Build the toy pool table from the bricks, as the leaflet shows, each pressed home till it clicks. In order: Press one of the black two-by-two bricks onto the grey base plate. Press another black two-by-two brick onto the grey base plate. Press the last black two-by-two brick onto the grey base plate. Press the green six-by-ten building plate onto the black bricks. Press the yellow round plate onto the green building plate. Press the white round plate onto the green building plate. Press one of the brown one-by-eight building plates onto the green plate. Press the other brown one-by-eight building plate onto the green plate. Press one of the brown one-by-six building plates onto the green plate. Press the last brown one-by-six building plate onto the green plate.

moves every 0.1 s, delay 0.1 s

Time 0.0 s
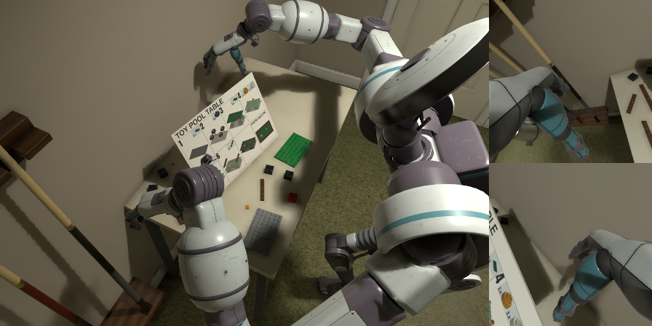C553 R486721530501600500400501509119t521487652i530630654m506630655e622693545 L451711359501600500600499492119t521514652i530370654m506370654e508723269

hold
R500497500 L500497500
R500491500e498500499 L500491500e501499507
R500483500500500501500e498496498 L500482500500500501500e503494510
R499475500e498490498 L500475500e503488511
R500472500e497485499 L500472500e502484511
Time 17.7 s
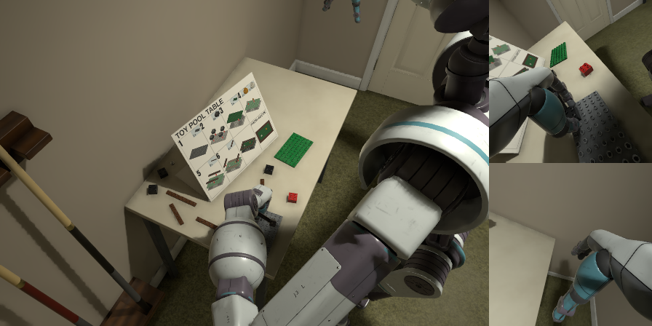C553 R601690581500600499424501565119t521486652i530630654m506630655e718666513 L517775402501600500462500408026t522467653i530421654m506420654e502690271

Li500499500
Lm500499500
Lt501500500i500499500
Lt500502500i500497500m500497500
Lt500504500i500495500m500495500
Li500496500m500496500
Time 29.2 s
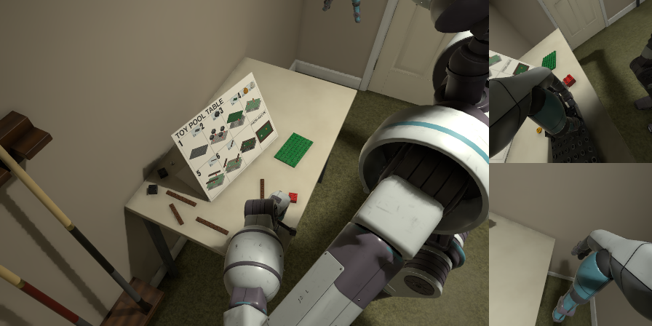C553 R601690580500600499424501565119t521486652i530630654m506630655e718666513 L531774395500600501459501409026t523465653i531419654m506420655e505686265

hold
L500501500
L500504500499500499500
L500506500
L499507500
L500507500
L500506500
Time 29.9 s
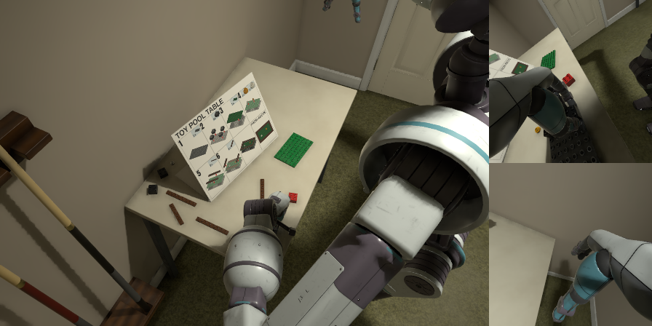C553 R601690580500600499424501565119t521486652i530630654m506630655e718666513 L531775395501600500459500409025t523465653i531420654m506420654e505687266

L500507499
L500508499
hold
Lt501473491m500509496
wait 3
L499500500
Lt501479494i499513496m500507498
Lt500493498i500505499m500503499
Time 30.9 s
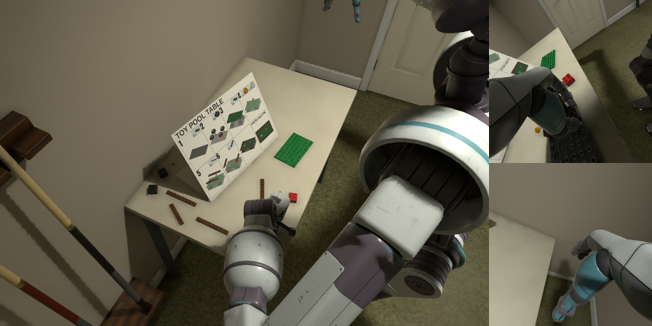C553 R601690580500600499424501565119t521486652i530630654m506630655e718666513 L531775395501600500460500409026t522465653i531420654m506419654e505687266

Lt501500500i500499500m500500499
Lt500501500m500499500
Li500499500
Lt500501500i500499500m500499500
Lt500502500i500497500m500497500
Lt500504500i500496500m500496500
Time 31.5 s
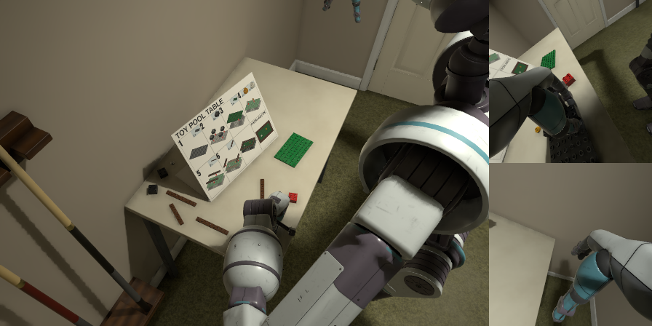C553 R601690580500600499424501565119t521486652i530630654m506630655e718666513 L531775395501600500460500409031t522468653i531417655m506417654e505687266

Li500497500
Lt500502500i500498500
Lm500499500
Lt499500500
Li499500500
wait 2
L500487499t500502500i500498500m500497500
L498474499
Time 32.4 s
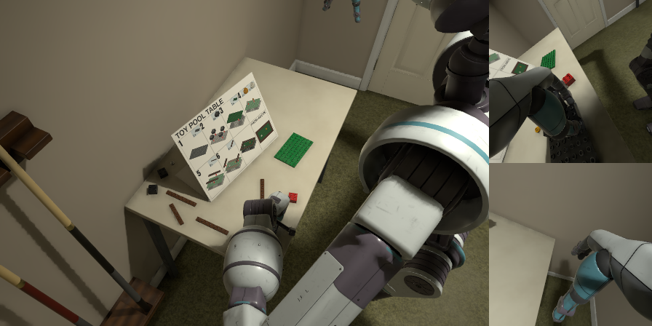C553 R601690580500600499424501565119t521486652i530630654m506630655e718666513 L531775395501600500460500409038t521471653i530413655m506413654e505687266

L487466496500498500500i500498500m500498500
L475469491500496499500
L460478487500495500500
L452490484500494500500
L448499483500494500500
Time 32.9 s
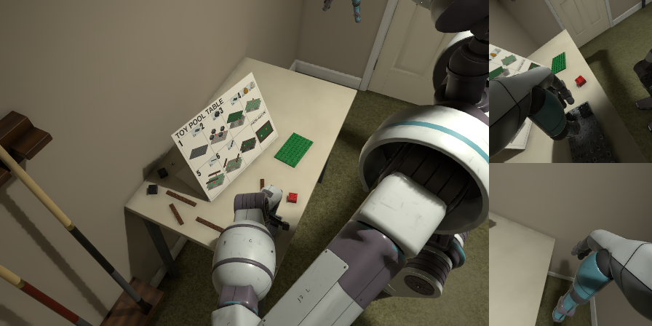C553 R601690581500600499424501565119t521486652i530630654m506630655e718666513 L522761392501600500464500407042t521473653i530411655m506411654e501673261

L447502483500494500500
L447503485500495500500
L446503488500495500500
L446504493500494500500
L446504498500494500500
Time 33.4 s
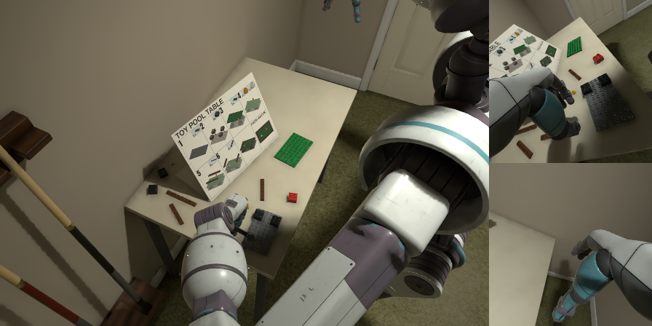C553 R601690580500600499424501565119t521486652i530630654m506630655e718666513 L494761384501600501473501404042t521473653i530411655m506411654e499661258

L447503505499494501500
L447501512499495501500
L450500519499495501500
L451499524500494501500
L454498529500494501500
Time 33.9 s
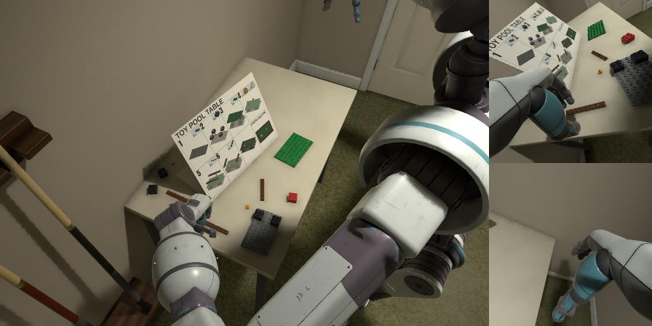C553 R601690580501600499424501565119t521486652i530630654m506630655e718666513 L467762387501600500483500401042t521473653i530411655m506411654e497669264

L457498532500494501500
L459497536500494501500e487525537
L460497538500494501500e486522540
L461497539499494501500
L462497539499495501500
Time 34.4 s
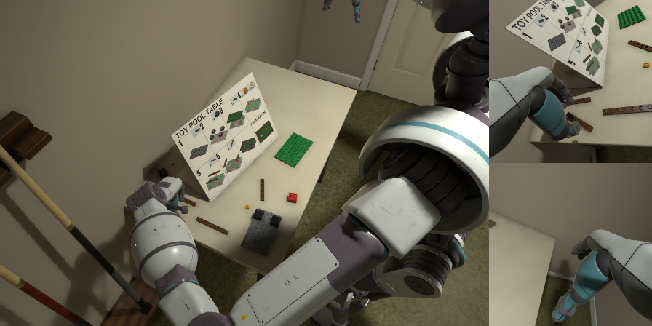C553 R601690580501600499424501565119t521486652i530630654m506630655e718666514 L443760404502600501493501400042t521473653i530411655m506411654e491684282

L462497539500495502500
L462499539500494502500
L463505538500494501500
L465511535500495501500
L478521523500496502500
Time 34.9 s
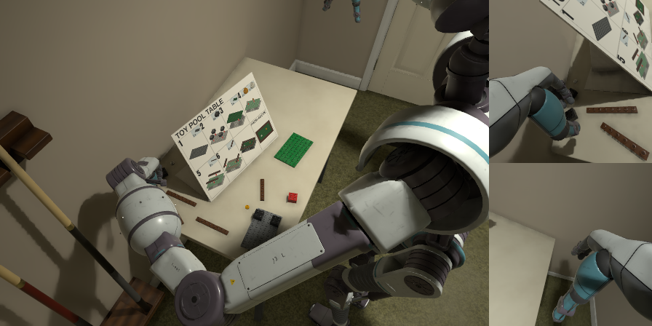C553 R601690580501600499424501565119t521486652i530630654m506630655e718666514 L423760423502600500503500400042t521473653i530411655m506411654e484693307

L491525511e501508517
L499519501e501504505
hold
L501501499
hold
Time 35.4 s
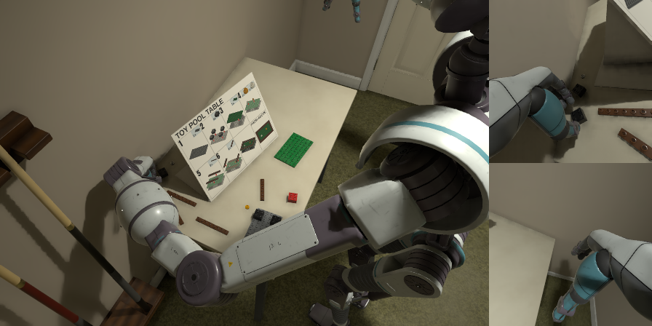C553 R601690580500600499424501565119t521486652i530630654m506630655e718666513 L417768429500600500507500400042t521473653i530411655m506411654e484696317

hold
hold
L500501500
L501503501
L501504502
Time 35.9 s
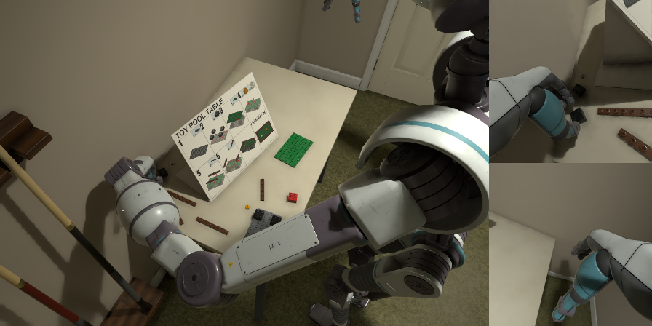C553 R601690581500600499424501565119t521486652i530630654m506630655e718666513 L417769429500600500507500400042t521473653i530411655m506411654e484696316

L501504502499499500500
L501504502
L502504502
L501504501
L500504500
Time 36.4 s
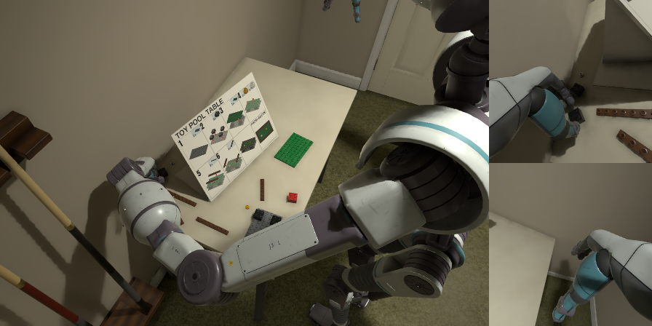C553 R601690581500600499424501565119t521486652i530630654m506630655e718666513 L418771430500600499508499400042t521473653i530411655m506411654e484697318

L500505500
L501505500
L500505500
L500505500
L500505500
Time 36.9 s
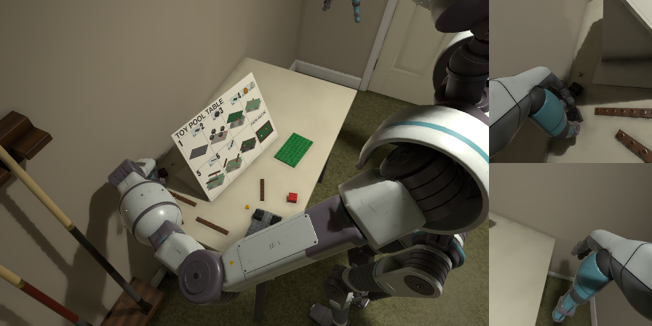C553 R601690580500600499424501565119t521486652i530630654m506630655e718666513 L418773430500600500507500400042t521473653i530411655m506411654e485698318

L500505499
L500505499
L500505500
L500504501
L500504500
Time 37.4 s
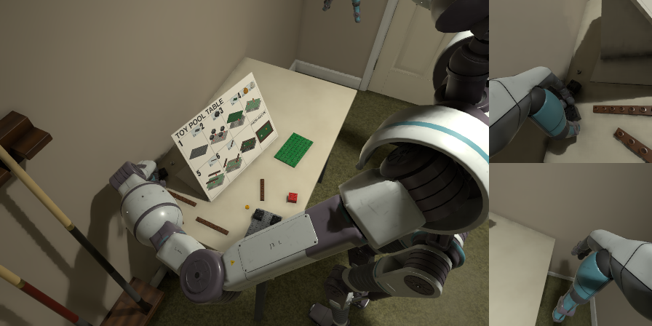C553 R601690580500600499424501565119t521486652i530630654m506630655e718666513 L418776430500600500508500400042t521473653i530411655m506411654e485699319

L500505500
L500505500
L500505500
L500500500i500499500
hold
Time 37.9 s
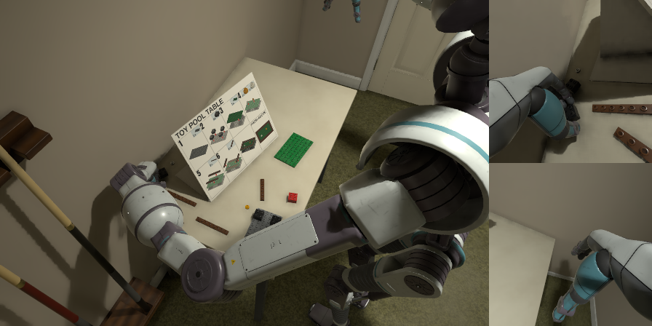C553 R601690580500600499424501565119t521486652i530630654m506630655e718666513 L418777430500600500507500400042t521473653i530412654m506411654e486700320

hold
hold
hold
hold
L500497500
L500495499t500499500i500501500m500501500
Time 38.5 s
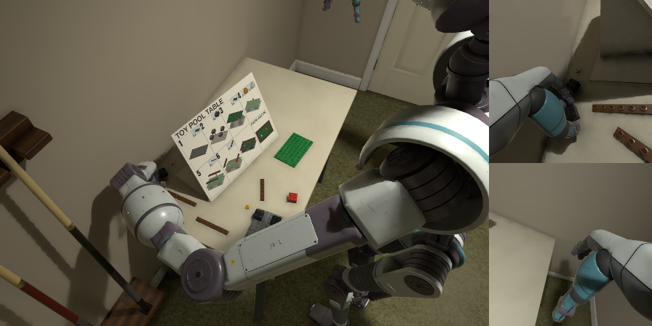C553 R601690580500600499424501565119t521486652i530630654m506630655e718666513 L418777430500600500508500400042t521473653i530411654m506411654e485699320

Lt500496500i500504500m500505500
hold
Lt500496500i500504500m500505500
Lt500497500i500504500m500505500
Lt500497500i500504500m500505500
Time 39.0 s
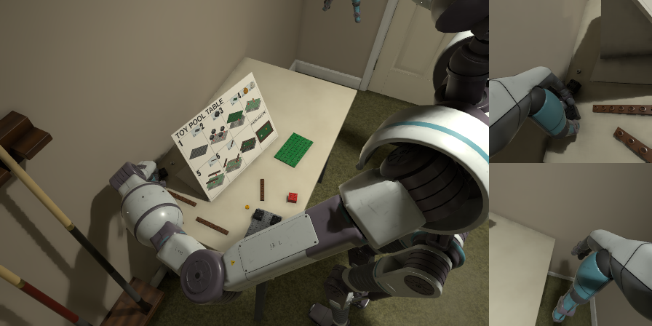C553 R601690580500600499424501565119t521486652i530630654m506630655e718666513 L418776430500600500508500400034t521470653i530415654m506416654e485699319

Lt500497500i500504500m500505500
Lt500501500i500505500m500501500
Lt500496499i500502499m500501499
L500500500t501485496i500508497m500504498
Lt502474493i500513496m500508497
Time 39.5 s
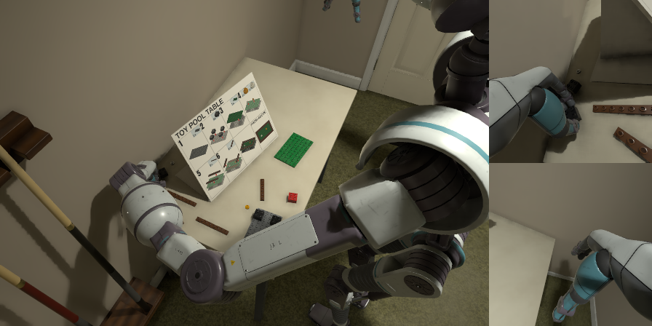C553 R601690580500600499424501565119t521486652i530630654m506630655e718666513 L418776430500600500508500400029t521469653i530420655m506420654e485699319

Lt503472492i500516495m500509497
hold
Li499517494m501510496
hold
hold
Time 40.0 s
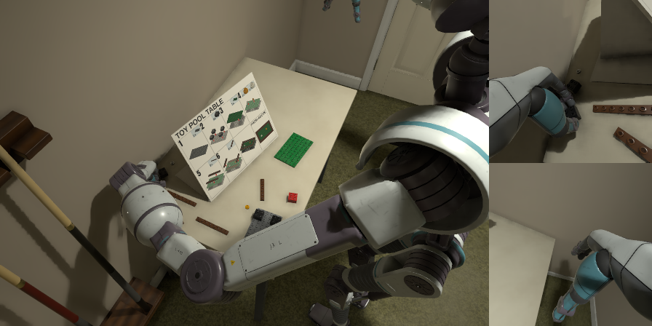C553 R601690580500600499424501565119t521486652i530630654m506630655e718666513 L418776430500600500508500400026t522466653i530419654m505420654e485699319

L500486500
L501472498500501500500
L507461492500503500500
L517463483500505499500
L527472472500506499500
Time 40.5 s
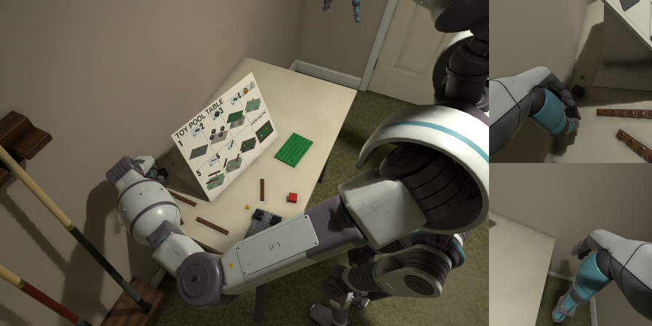C553 R601690581500600499424501565119t521486652i530630654m506630655e718666513 L419766429500600500506500400026t522466653i529420654m506420654e484695315

L534484464501507499500e507484451
L539494460500507499500
L540498459500507499500
L540501460500507499500
L540503460500507498500
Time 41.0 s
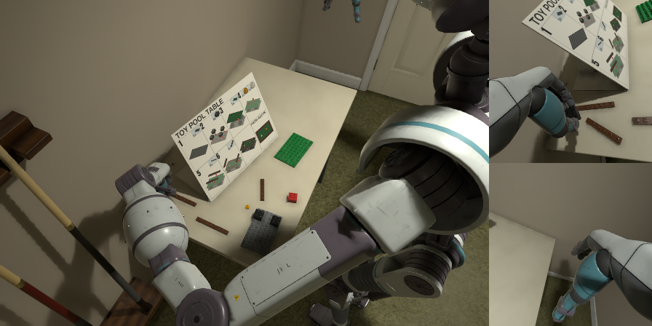C553 R601690580500600499424501565119t521486652i530630654m506630655e718666513 L436758412499600500494500400026t522466653i529420654m506420654e488687290

L540503460500507498500
L542504460500507499500
L543503462500507499500e511468463
L544502464500507499500e509465468
L545501467500507499500e509465471
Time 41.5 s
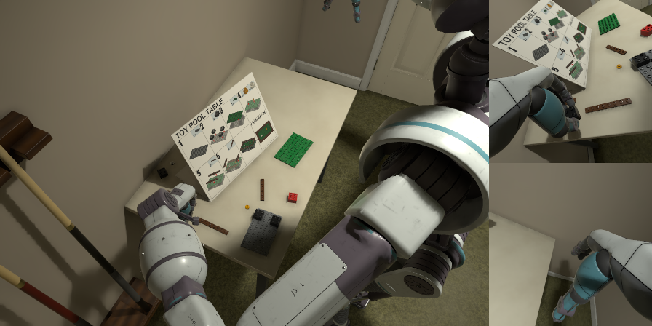C553 R601690580500600499424501565119t521486652i530630654m506630655e718666513 L458759391499600500482500402026t522466653i529420654m506420654e495674269

L548501471500507498500e508465476
L551500477500508498500
L553497483500507499500
L556498491500507499500
L555498499500507499500
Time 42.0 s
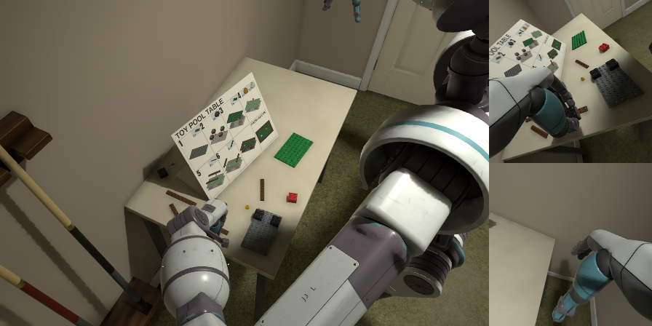C553 R601690580500600499424501565119t521486652i530630654m506630655e718666513 L484759378500600500469500405026t522466653i529420654m506420654e499656257

L551506504500507499500
L544516504500506499500
L527524503500504499500
L510524501500502499500
L501516500
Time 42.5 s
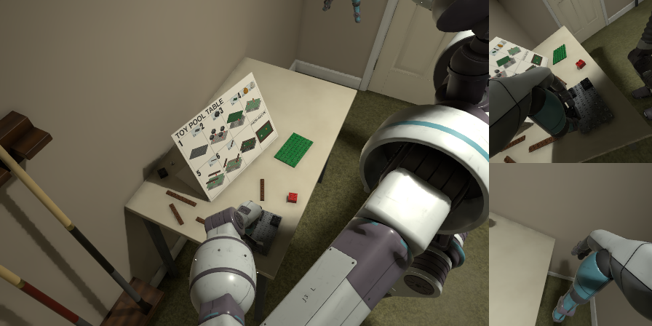C553 R601690581500600499424501565119t521486652i530630654m506630655e718666513 L507764379500600500459500409026t522466653i529420654m506420654e501660256

hold
hold
hold
L499501500
L499503500
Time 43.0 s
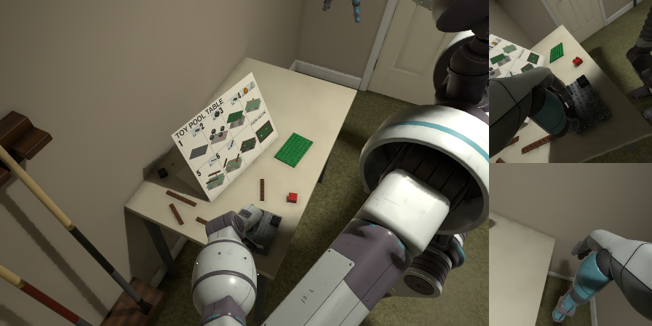C553 R601690580500600499424501565119t521486652i530630654m506630655e718666513 L508768379501600500459500409026t522466653i529420654m506420654e501663257

L499504500
L500505500
L500505501500501500500
L500505501
L500504500
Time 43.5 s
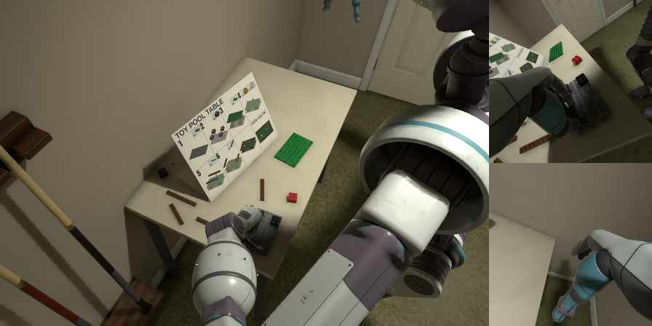C553 R601690580500600499424501565119t521486652i530630654m506630655e718666513 L507770379501600500458500409026t522466653i529420654m506420654e501665257

L500504500
L500505500
L499505500
L499504500
L500504500
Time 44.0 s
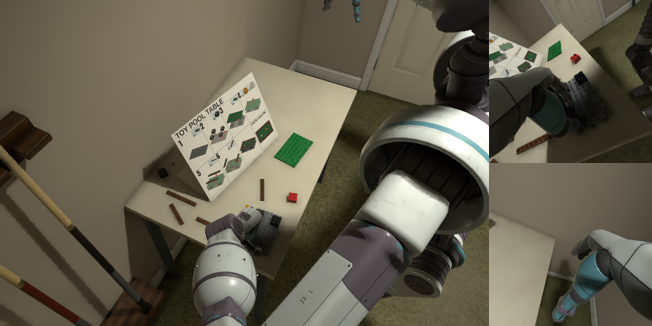C553 R601690580500600499424501565119t521486652i530630654m506630655e718666513 L507772379501600500458500409026t522466653i529420654m506420654e502667258

L500504500
L500503500t502474491i500516495m500509497
L500503500
L500500500
hold
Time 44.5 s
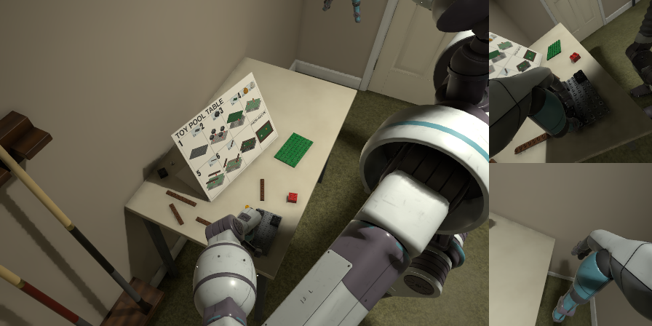C553 R601690580500600499424501565119t521486652i530630654m506630655e718666513 L507774379501600500458500409026t522466653i529420654m506420654e502668258

hold
hold
hold
hold
L500501500
L500504500
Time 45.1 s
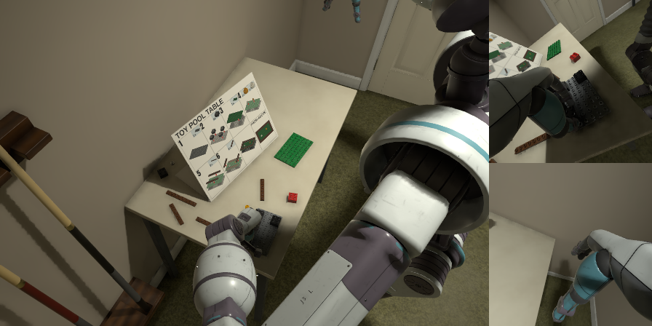C553 R601690580500600499424501565119t521486652i530630654m506630655e718666513 L507774379501600500458500409026t522466652i529420654m505420654e502668258

L500507500
L500508500
hold
L500506500
L500507500
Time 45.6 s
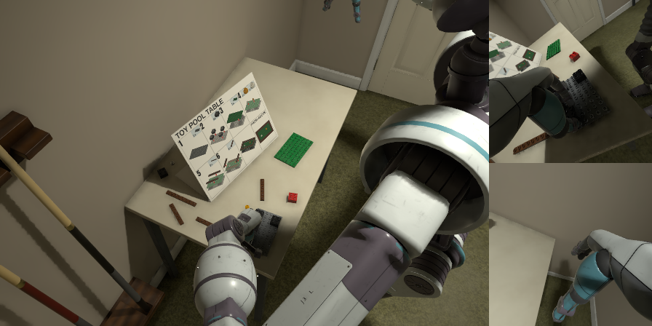C553 R601690580500600499424501565119t521486652i530630654m506630655e718666513 L507775379501600500458500409026t521466652i529420654m505420654e502669258

hold
L500508500
hold
hold
L500508500500500499500
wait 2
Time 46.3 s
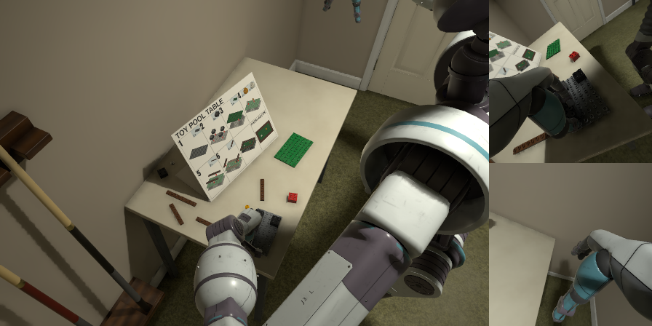C553 R601690580500600499424501565119t521486652i530630654m506630655e718666513 L507775379501600500458500409026t521466652i529420654m506420654e502669258

L499500500
L500499500t502480495i500512497m501507498
Lt501493499i500504499m500503499
Lt500501500i500500499m500500499
L500500499i500499500m500499500
